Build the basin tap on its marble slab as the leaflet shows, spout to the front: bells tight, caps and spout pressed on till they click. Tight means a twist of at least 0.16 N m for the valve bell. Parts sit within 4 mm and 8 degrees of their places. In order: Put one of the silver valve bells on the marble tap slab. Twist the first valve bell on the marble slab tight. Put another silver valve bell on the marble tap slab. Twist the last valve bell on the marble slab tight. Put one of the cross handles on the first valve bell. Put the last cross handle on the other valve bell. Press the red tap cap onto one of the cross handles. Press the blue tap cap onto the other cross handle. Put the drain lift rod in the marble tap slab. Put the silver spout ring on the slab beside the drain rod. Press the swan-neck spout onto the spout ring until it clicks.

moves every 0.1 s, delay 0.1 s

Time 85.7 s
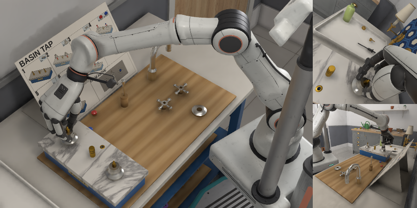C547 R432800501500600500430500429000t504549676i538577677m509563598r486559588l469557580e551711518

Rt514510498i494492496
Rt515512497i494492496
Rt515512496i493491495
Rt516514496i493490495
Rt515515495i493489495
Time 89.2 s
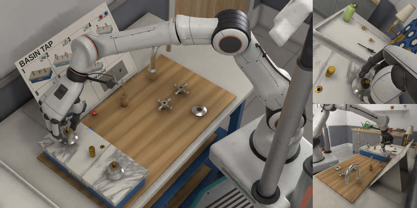C547 R432800500500600500430500428010t505543676i539586678m509563598r486559588l469557580e551711518

Rt507513499i496488497
Rt512515498i492485496
Rt514511499i494490497
Rt514510499i495491497
Rt515510498i495491496
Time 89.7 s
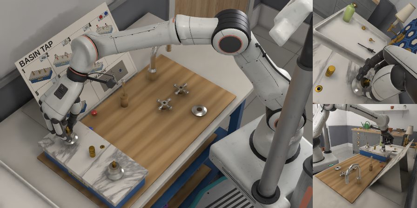C547 R432800501500600500430500428001t504549677i537578678m509563598r486559588l469557580e551711518

Rt515511497i494491496
R502500499t515512496i492491495
Rt516513496i492490495
Rt516515495i493489495
Rt515516495i495487495
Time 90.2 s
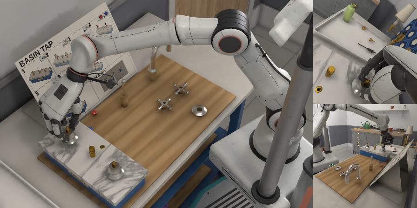C547 R432800500500600500430500428009t512543677i529584678m509563598r486559588l469557580e551711518

Rt513518495i497486495
Rt505501499i497502500
Rt502498499i499504500
Rt500496499i500505500
Rt496498500i504503500
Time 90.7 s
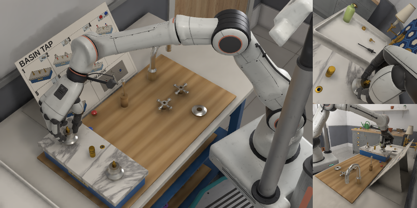C547 R432800500500600500430500428014t521540676i523589678m509563598r486559588l469557580e551711518

Rt489501500i511500500
Rt483506500i515494500
Rt484509500i514491500
Rt493510500i507491499
Rt503512500i498489498
